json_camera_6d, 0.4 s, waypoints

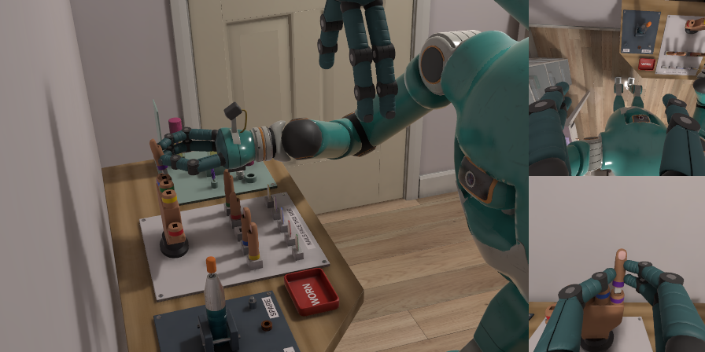R -164 -33 1178, -98 14 -17, -22 -56 80, 9, tips 0 -9 145, 12 17 145, -12 16 147. L 90 -103 741, 5 87 49, -25 -46 85, 126, tips 0 75 145, 12 -74 147, -12 -74 147. Base. Camera 1484, -5 -87 -49
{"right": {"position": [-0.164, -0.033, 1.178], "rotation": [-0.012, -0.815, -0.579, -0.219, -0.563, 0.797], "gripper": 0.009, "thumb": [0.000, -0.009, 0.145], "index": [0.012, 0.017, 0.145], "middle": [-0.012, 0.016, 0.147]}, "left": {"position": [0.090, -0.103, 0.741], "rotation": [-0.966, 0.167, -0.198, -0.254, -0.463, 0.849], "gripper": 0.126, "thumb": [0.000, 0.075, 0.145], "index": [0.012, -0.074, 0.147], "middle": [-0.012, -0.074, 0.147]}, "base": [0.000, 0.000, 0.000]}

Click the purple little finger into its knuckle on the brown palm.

{"right": {"position": [-0.163, -0.030, 1.176], "rotation": [0.049, -0.804, -0.593, -0.051, -0.595, 0.802], "gripper": 0.000, "thumb": [0.000, -0.002, 0.142], "index": [0.012, 0.014, 0.145], "middle": [-0.012, 0.006, 0.143]}, "left": {"position": [0.090, -0.103, 0.741], "rotation": [-0.966, 0.167, -0.198, -0.254, -0.463, 0.849], "gripper": 0.126, "thumb": [0.000, 0.075, 0.145], "index": [0.012, -0.074, 0.147], "middle": [-0.012, -0.074, 0.147]}, "base": [0.000, 0.000, 0.000]}
